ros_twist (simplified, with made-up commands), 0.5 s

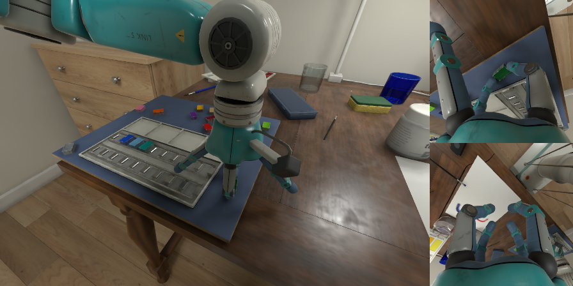R 336 -271 209, 0 1 -100, 0 100 1, 34, tips 0 -24 123, 24 0 123, 0 24 123, -24 0 123. L 353 119 25, 0 -1 -100, -96 -27 0, 31, tips 0 21 123, 95 0 110, 0 -23 123, -96 0 109. Base. Head 29 37. Camera 153 42 266, 70 39 -60, 48 -88 0

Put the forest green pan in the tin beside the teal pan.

right_twist: {linear: {x: 0.000, y: 0.000, z: 0.000}, angular: {x: 0.00, y: 0.00, z: 0.00}}
right_gripper: {position: 0.034}
right_thumb: {thumb_x: 0.000, thumb_y: 0.000, thumb_z: 0.000}
right_index: {index_x: 0.000, index_y: 0.000, index_z: 0.000}
right_middle: {middle_x: 0.000, middle_y: 0.000, middle_z: 0.000}
right_ring: {ring_x: 0.000, ring_y: 0.000, ring_z: 0.000}
left_twist: {linear: {x: 0.000, y: 0.003, z: 0.015}, angular: {x: 0.01, y: 0.00, z: -0.01}}
left_gripper: {position: 0.010}
left_thumb: {thumb_x: 0.000, thumb_y: -0.015, thumb_z: -0.008}
left_index: {index_x: -0.010, index_y: 0.000, index_z: 0.009}
left_middle: {middle_x: 0.000, middle_y: 0.023, middle_z: -0.012}
left_ring: {ring_x: 0.011, ring_y: 0.000, ring_z: 0.008}
cmd_vel: {linear: {x: 0.000, y: 0.000}, angular: {z: 0.000}}
head: {pan: 0.00, tilt: 0.00}
